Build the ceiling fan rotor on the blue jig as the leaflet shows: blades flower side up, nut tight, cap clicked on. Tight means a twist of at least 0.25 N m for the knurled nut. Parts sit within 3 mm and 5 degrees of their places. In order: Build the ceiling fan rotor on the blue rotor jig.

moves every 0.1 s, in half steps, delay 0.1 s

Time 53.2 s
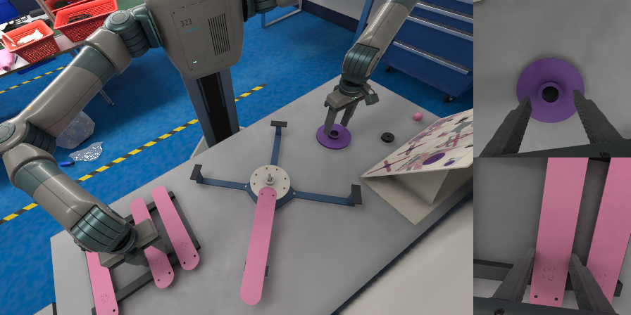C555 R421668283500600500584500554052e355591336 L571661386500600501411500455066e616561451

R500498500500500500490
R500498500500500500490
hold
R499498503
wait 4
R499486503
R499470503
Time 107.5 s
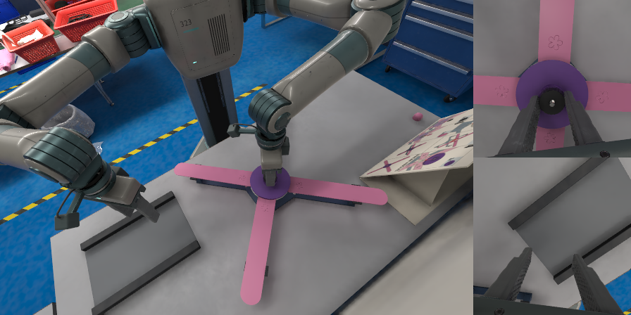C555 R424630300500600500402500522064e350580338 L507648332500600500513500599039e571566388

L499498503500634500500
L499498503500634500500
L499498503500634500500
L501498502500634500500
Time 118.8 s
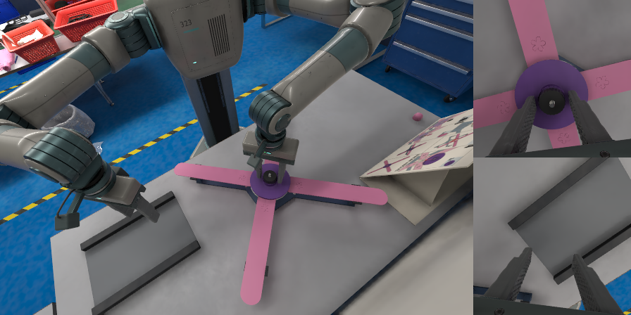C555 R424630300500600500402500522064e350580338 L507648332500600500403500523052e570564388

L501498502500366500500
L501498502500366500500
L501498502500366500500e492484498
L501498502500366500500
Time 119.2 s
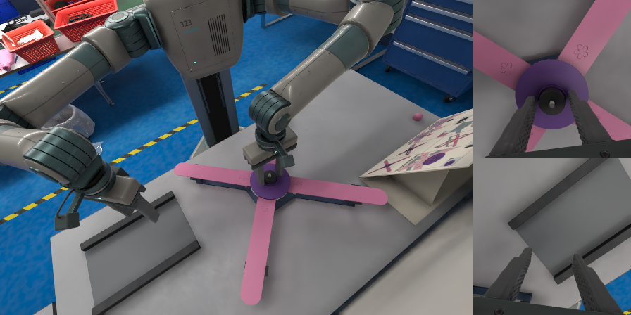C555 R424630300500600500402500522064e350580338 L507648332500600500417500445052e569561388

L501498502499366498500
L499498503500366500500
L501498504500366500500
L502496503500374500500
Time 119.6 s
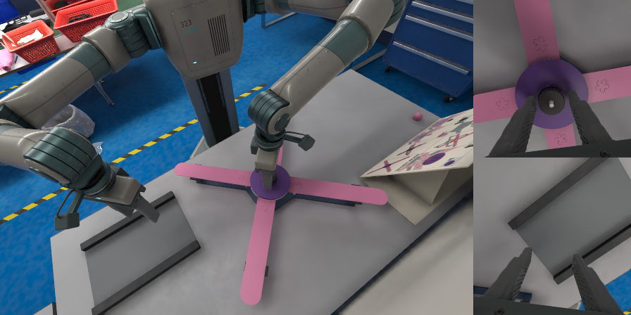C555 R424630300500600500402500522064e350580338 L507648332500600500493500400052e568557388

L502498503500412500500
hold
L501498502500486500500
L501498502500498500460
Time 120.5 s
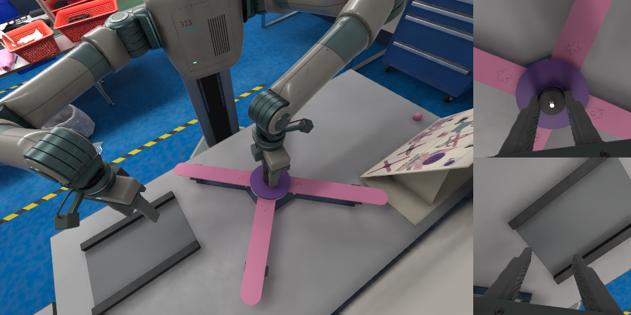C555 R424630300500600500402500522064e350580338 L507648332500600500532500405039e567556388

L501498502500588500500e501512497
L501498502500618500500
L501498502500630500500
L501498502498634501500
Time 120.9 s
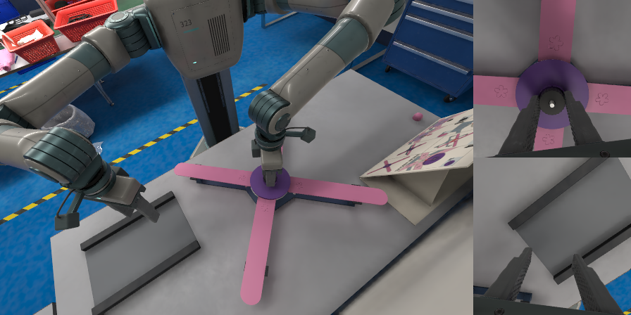C555 R424630300500600500402500522064e350580338 L507648332500600500490500401039e568557388

L501498502498634501500
L501498502498634501500
L501498502500634500500
L501498502500634500500e502514499
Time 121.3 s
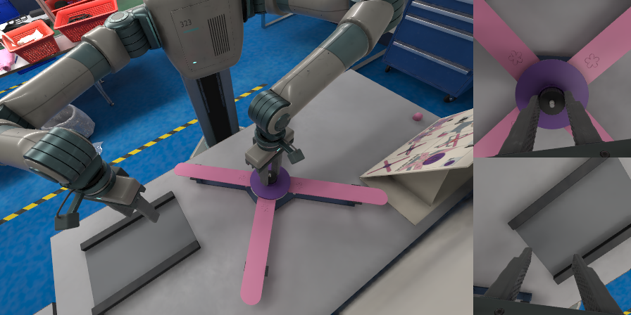C555 R424630300500600500402500522064e350580338 L507648332500600500421500439039e569561388

L501498502500634500500
L501498502500634500500
L501498502500634500500
L501498502500634500500
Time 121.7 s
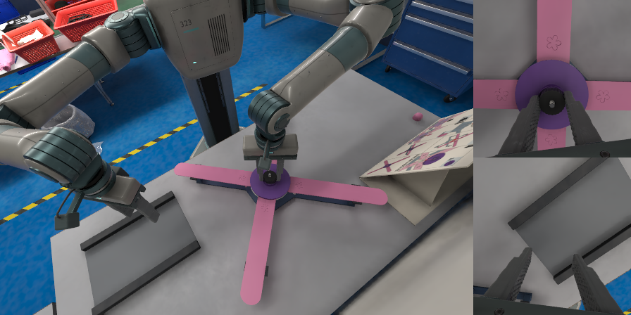C555 R424630300500600500402500522064e350580338 L507648332500600500403500526039e570564388

L501498502501634502500
L501498502501634502500
L501498502501634502500e498512497
L501498502501634502500
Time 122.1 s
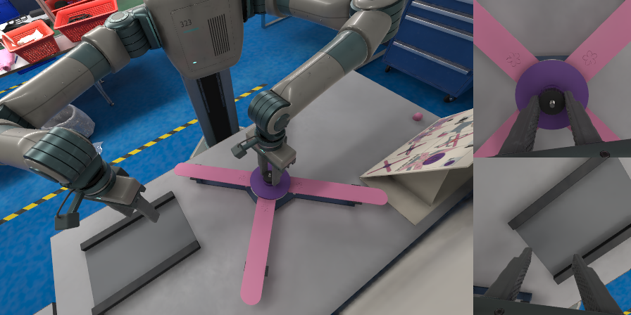C555 R424630300500600500402500522064e350580338 L507648332500600500453500588039e570566388

L501498502501634502500
L501498502501634502500
L501498502500636500500
L501498502500636500500
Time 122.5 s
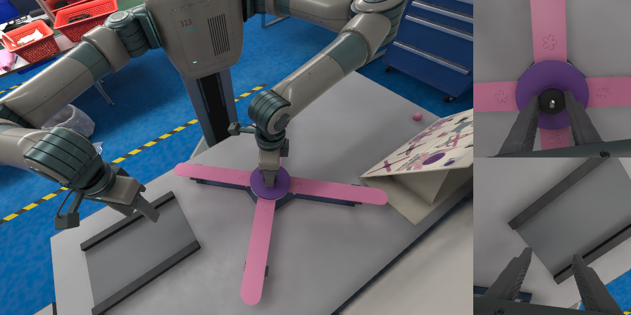C555 R424630300500600500402500522064e350580338 L507648332500600500522500597039e571568388

L501498502500634500500
L501498502500634500500e495506496
L501498502500634500500
L501498502500634500500
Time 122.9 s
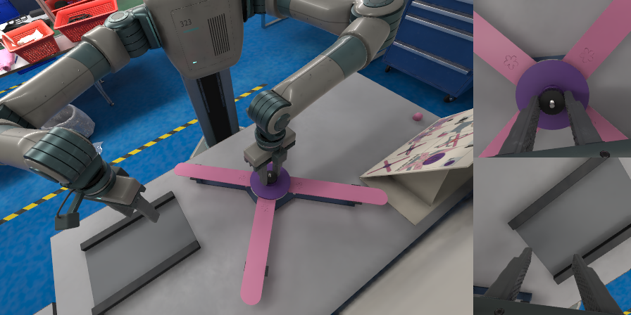C555 R424630300500600500402500522064e350580338 L507648332500600500591500541039e571570388

L501498502500634500500
L501498502500634500500
L501498502500626500500
L501498502500590500500
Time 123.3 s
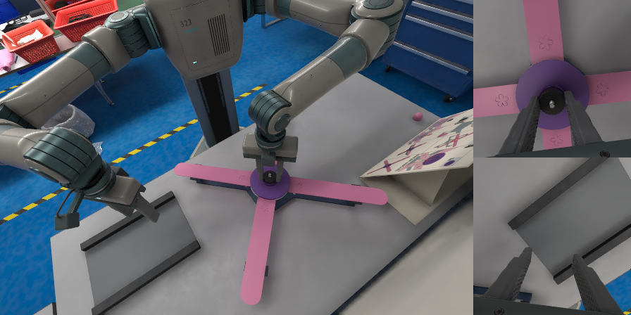C555 R424630300500600500402500522064e350580338 L507648332500600500596500471038e571571388

hold
hold
hold
hold
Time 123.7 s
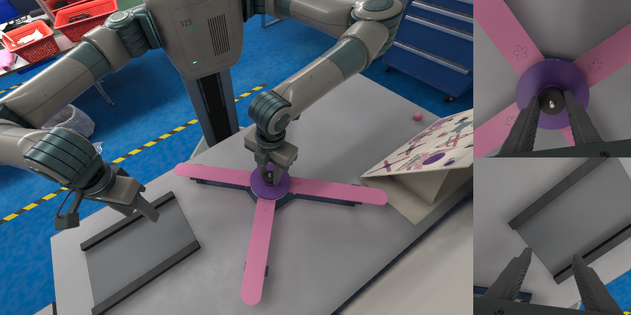C555 R424630300500600500402500522064e350580338 L507648332500600500577500436038e571572388

L501498502500500500513
hold
hold
hold
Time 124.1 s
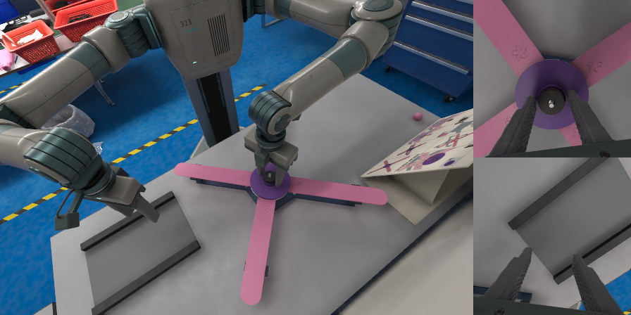C555 R424630299500600500402500522064e350580338 L507648332500600500577500436051e571572388

L501498504500492500500
L501498504500456500500e496496498
L501498504500416500500
L499498503500386500500
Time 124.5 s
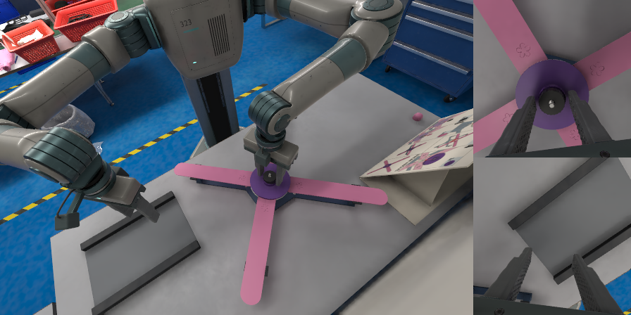C555 R424630300500600500402500522064e350580338 L507648332500600500585500448051e571572388

L499498503500376500500
L501498502499374498500
L502498503499374498500e497490499
L502498503500372500500
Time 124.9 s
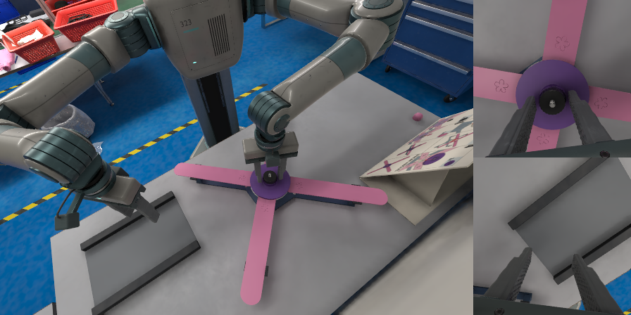C555 R424630300500600500402500522064e350580338 L507648332501600500596499529051e571570388

L501498502498372501500
L501498502498372501500
L501498502500374500500
L501498504500374500500
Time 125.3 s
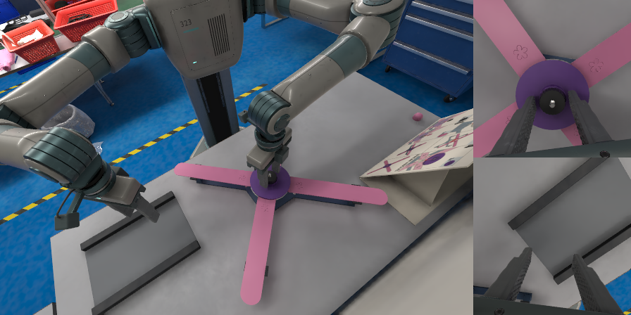C555 R424630300500600500402500522064e350580338 L507648332500600500548500588051e571569388

L499498503500372500500e493488497
L499498503500372500500
L501498502500372500500
L502498503500374500500
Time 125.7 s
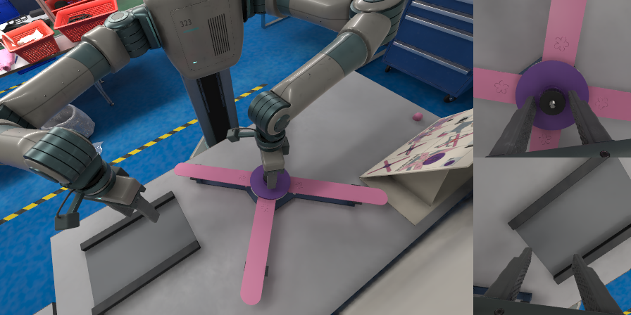C555 R424630300500600500402500522064e350580338 L507648332500600501472499596051e570566388

L502498503498374501500
L499498503497372499500
L499498503499372498500
L499498503500372500500e494486499
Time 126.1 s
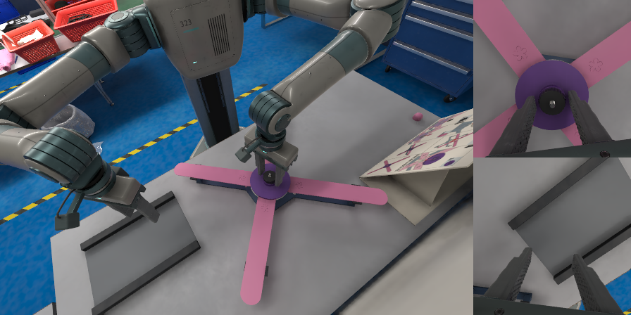C555 R424630300500600500402500522064e350580338 L507648332500600500413500549051e570565388

L501498502500380500500
L502498503500416500500
hold
hold
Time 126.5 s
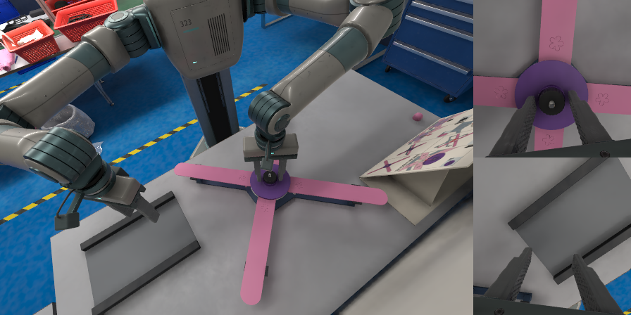C555 R424630300500600500402500522064e350579338 L507648332500600500400500496051e569563388

L501498502500498500460
L501498502500500500460
L499498503500500500460
L499498503498500501490
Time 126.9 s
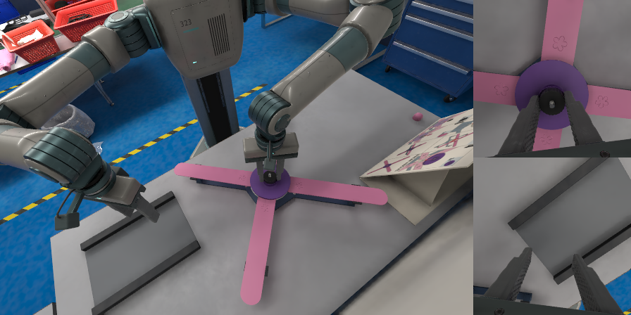C555 R424630300500600500402500522064e350579338 L507648332500600500400500495039e569563388

L499498503498508501490
L499498503500546500490
L499498503500588500500
L501498502500620500500
L501498502500632500500
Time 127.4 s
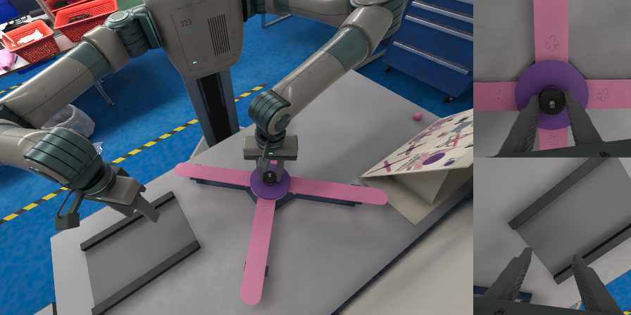C555 R424630300500600500402500522064e350579338 L507648332500600500402500518039e570564388

L501498502500634500500
L501498502500634500500e499510498
L501498502500634500500
L501498502500634500500
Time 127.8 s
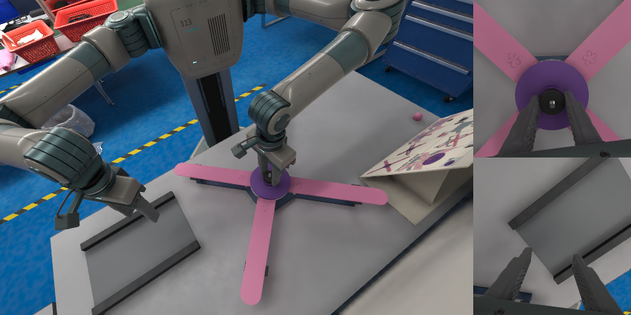C555 R424630300500600500402500522064e350580338 L507648332500600500454500589039e570566388

L501498502500626500500
L501498502500618500500
L501498502500608500500
L501498502500602500500
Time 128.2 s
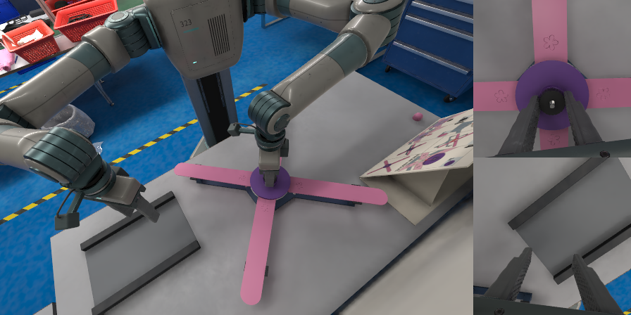C555 R424630300500600500402500522064e350580338 L507649332500600500519500598039e571568388

L501498502500592500500
L501498502500586500500
L501498502500576500500
L501498502500570500500e495504496
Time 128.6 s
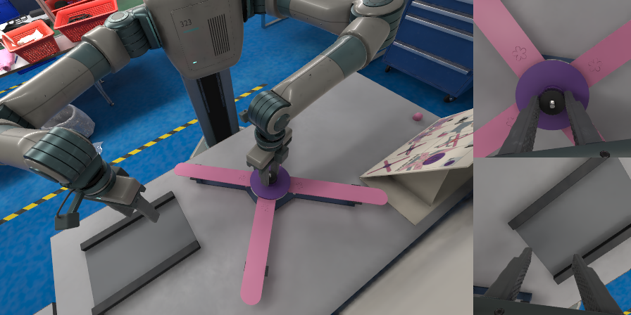C555 R424630300500600500402500522064e350580338 L507649332500600500574500567039e571570388

L501498502500560500500
L501498502500554500500
L501498502500546500500
L501498502500538500500
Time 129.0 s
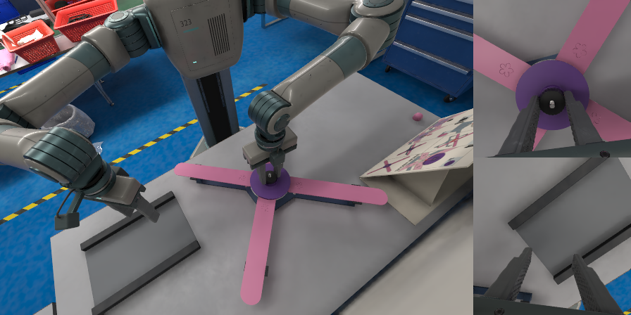C555 R424630300500600500402500522064e350579338 L507649332500600500593500537039e571570388

L501498502500526500500
L501498502500516500500
L501498502500510500500
L499498503500508500500
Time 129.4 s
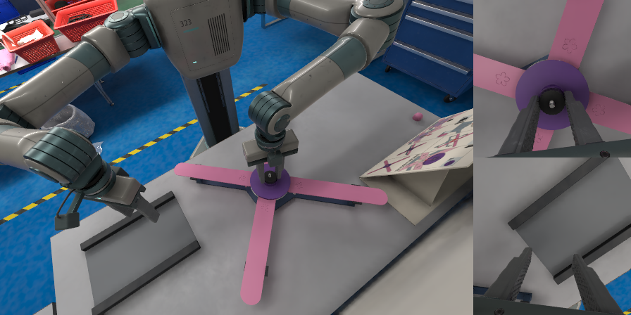C555 R424630300500600500402500522064e350579338 L507649332500600500597500524039e571570388

L499498503500508500500
L499498503500508500500
hold
hold
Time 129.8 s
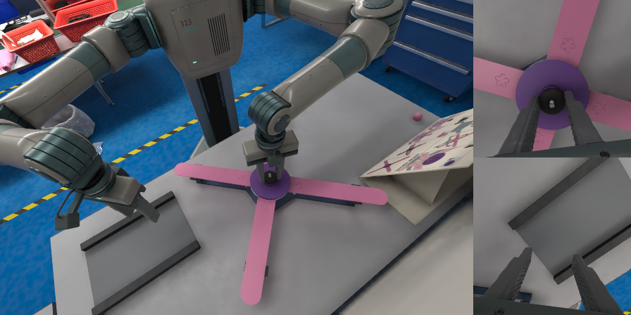C555 R424630300500600500402500522064e350579338 L507649332500600500598500521039e571570388

hold
L499498503498504501512
hold
L502498503500502500500
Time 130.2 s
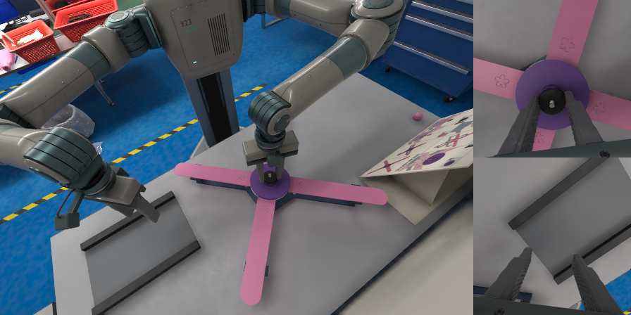C555 R424630300500600500402500522064e350579338 L507649332500600500598500520051e571570388

hold
L502492503
L502480503
L506460506
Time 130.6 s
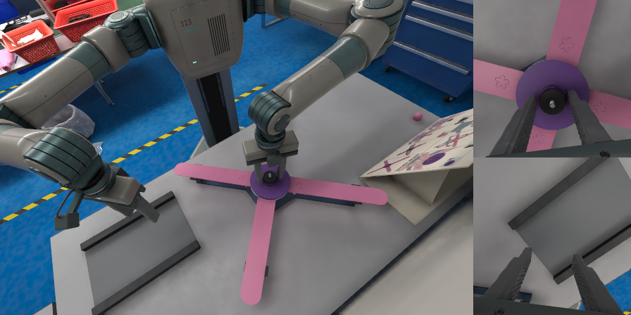C555 R424630300500600500402500522064e350579338 L507648332500600500598500519051e571570388

L517436511
L546434523
L587454542500498500500e569472555
L621480558500496500500e592484576
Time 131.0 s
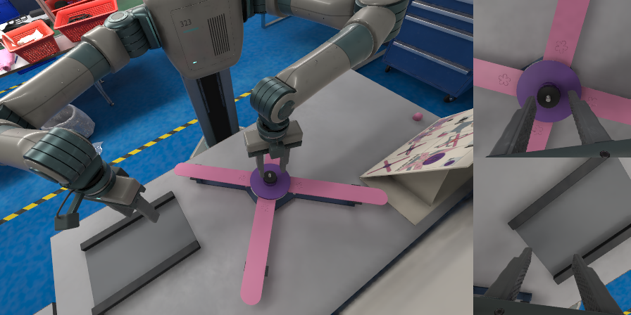C555 R424630300500600500402500522064e350580338 L512638334500600500598500519051e577564393

L636494567500492500500
L640498569500490500500
L640500569500488500500
L640500569502488499500
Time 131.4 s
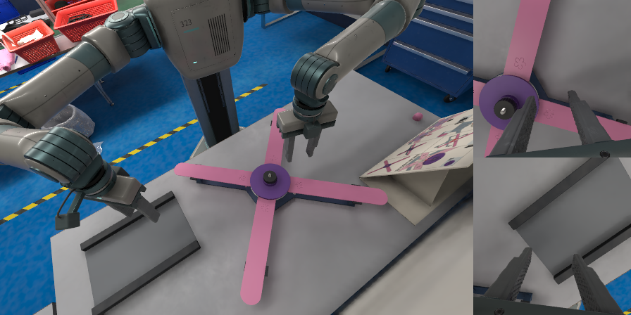C555 R425630300500600500402500522064e350580338 L532637344500600499597500523051e591563406

L640500569502488499500
L640500569502488499500e569506610
L640500569500488500500e562504614
Re503496498 L640500569500488500500
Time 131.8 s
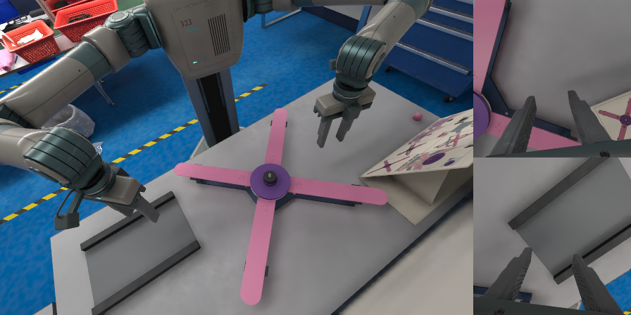C555 R424630300500600500402500522064e350580338 L557638355500600500595500530051e606565425

L640500569502488499500
L640498569502488499500
L639500567502488499500
L639500567500488500500
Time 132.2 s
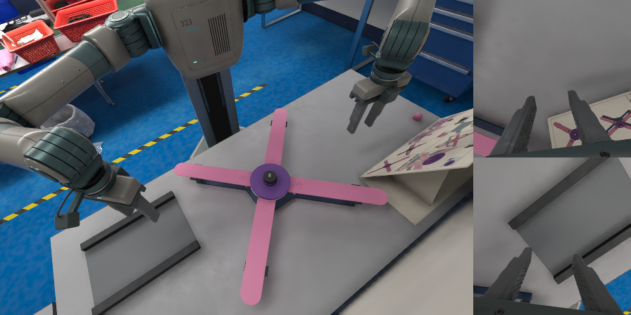C555 R424630300500600500402500522064e350579338 L582638367500600500593500537051e615566446

L639500567499488498500
L640504569499488498500e515510586
L637510568501488497500
L636522567502486499500
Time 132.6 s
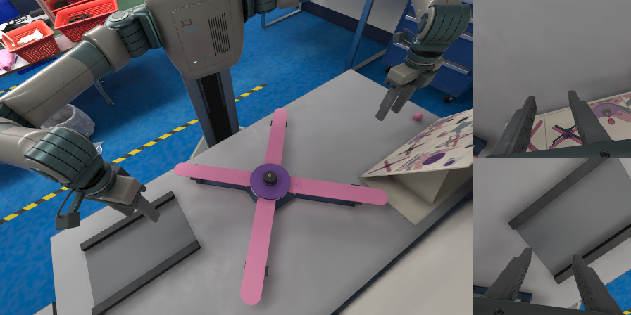C555 R425630300500600500402500522064e350579338 L610638380499600499590501544051e620570467

L632534564502488499500
L628550562499488498500
L623564561499490498500
L611570554
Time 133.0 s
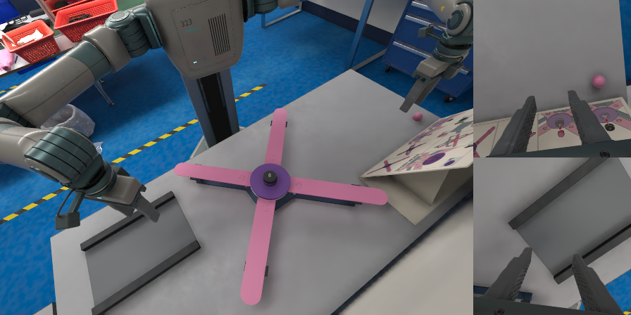C555 R425630300500600500402500522064e350579338 L633645391499600500586501551051e621574477

L595570548501496497500e500520507
L573558536e499512503
L550540525
L529524515
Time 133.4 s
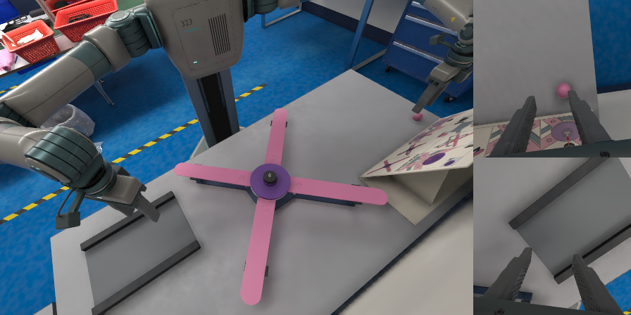C555 R425630300500600500402500522064e350579338 L649657399499600500585501553051e621577479

hold
hold
hold
hold
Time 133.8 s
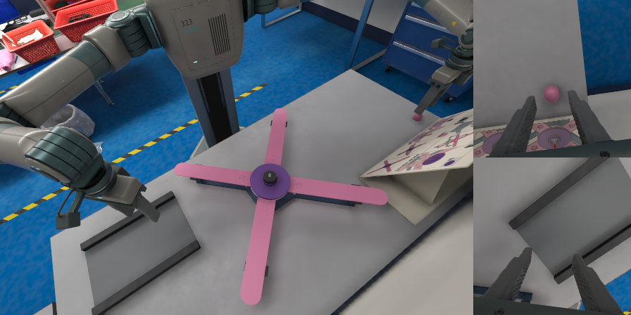C555 R425630300500600500402500522064e350579338 L652660400500600500585500553051e621577479

hold
hold
L494496499
hold
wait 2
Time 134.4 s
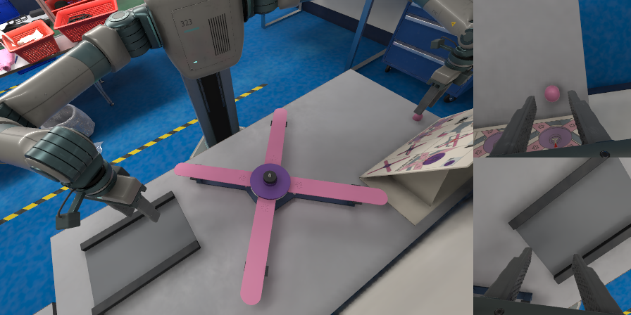C555 R425630300500600500402500522064e350579338 L651659400500600500585500553051e621577479

hold
L499502498500498500500
L499510498
L499524498500498500500
L500534500500498500500
L500542500
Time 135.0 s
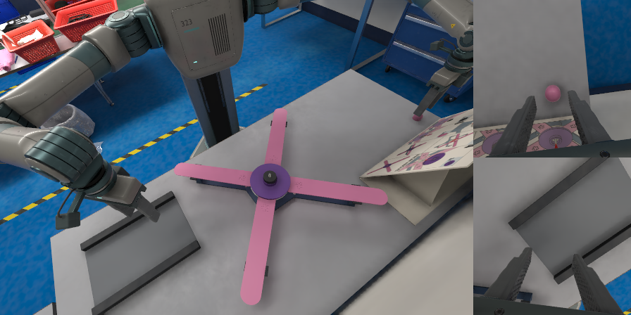C555 R425630300500600500402500522064e350579338 L651661399500600500584500554051e621578478

L500542500500498500500
L498534501
L498522501
L498510501
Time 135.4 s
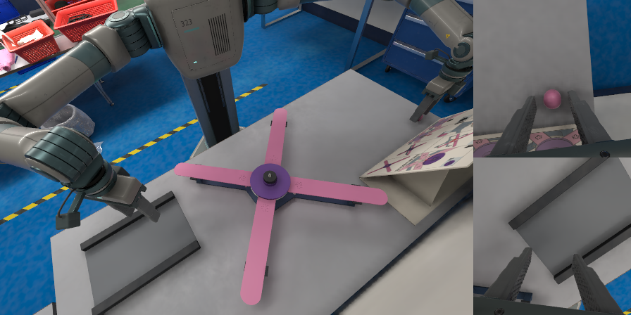C555 R425630300500600500402500522064e350579338 L652669399500600500584500555051e621581476

hold
hold
L498498501500500500460
L498498501500500500460
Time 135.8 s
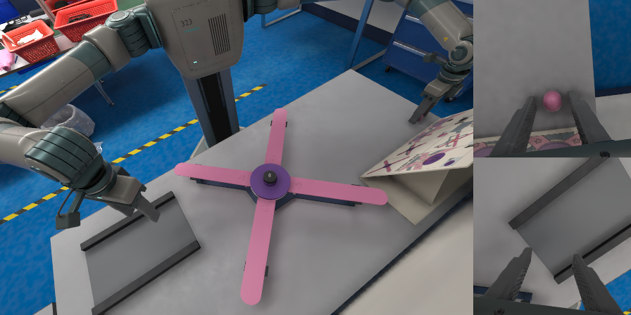C555 R425630300500600500402500522064e350579338 L652671399500600500584500555051e621581476

L498498501500500500460
L498496501500500500490
L498496501499500498490
L498496501499500498490
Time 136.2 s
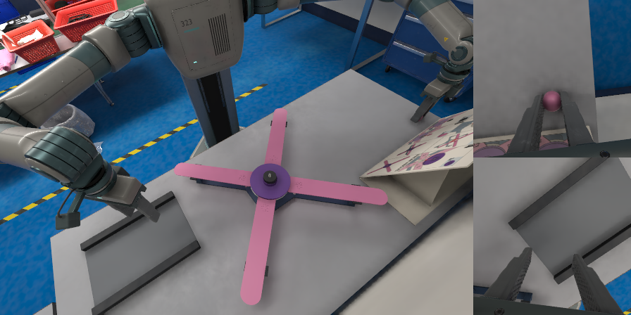C555 R425630300500600500402500522064e350579338 L652671399500600500584500555027e621581476

hold
hold
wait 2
L498486501
L498468501
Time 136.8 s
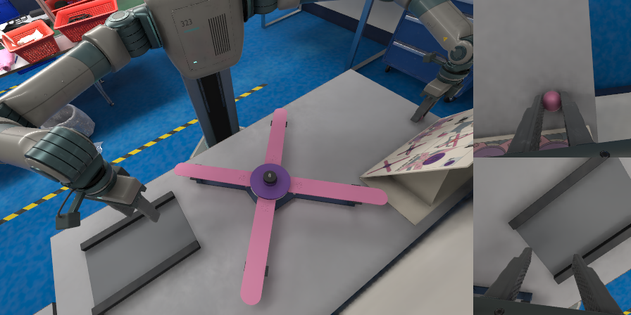C555 R425630300500600500402500522064e350579338 L652670399500600500584500555027e621581476

L496438501
L489412498
L465392487
L435388473501500502500e499464491
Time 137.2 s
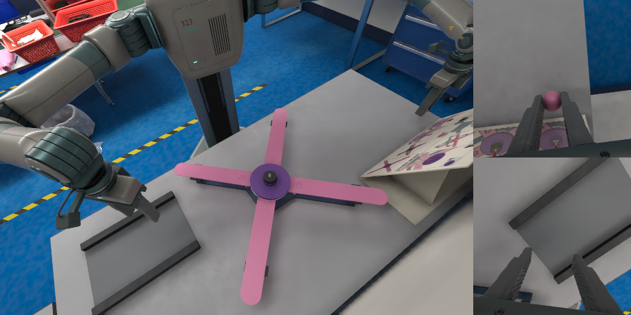C555 R425630300500600500402500522064e350579338 L650657398501600499584500555027e621577479

L403402458e499464479
L380422447
L366442441
L360456438
